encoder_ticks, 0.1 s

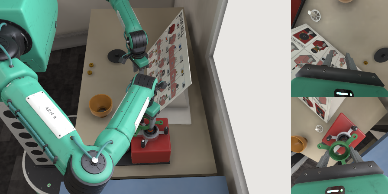R joints 74 50 -98 117 -109 78 20, 475 -215 971, -1 0 -100, 76 -65 0, 67. L joints 49 34 -79 110 -126 88 104, 455 105 891, 0 -1 -100, -51 86 -1, 41. Torso joints 781. Base. Camera 457 -802 1887, 2 61 -79, 100 -3 0
2890,2621,938,3384,813,2931,2277,67,2600,2433,1147,3299,612,3052,3228,41,781,0,0,2048

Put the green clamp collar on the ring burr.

2897,2608,941,3339,824,2924,2187,56,2579,2509,1151,3312,610,3010,3180,41,781,0,0,2048
